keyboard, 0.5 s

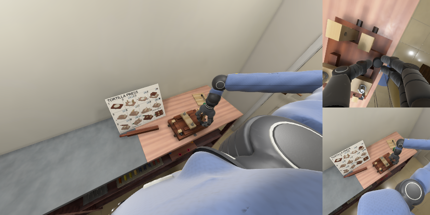R 322 723 480, 0 100 -1, 69 0 -72, 22, tips 0 -22 176, 15 22 178, -15 23 178. Base. Head -30 49. Camera 1702, 0 75 66, 100 0 0

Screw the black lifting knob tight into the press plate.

> a1 s3 q51 x1 thumb 0 1 1 middle 0 -2 0
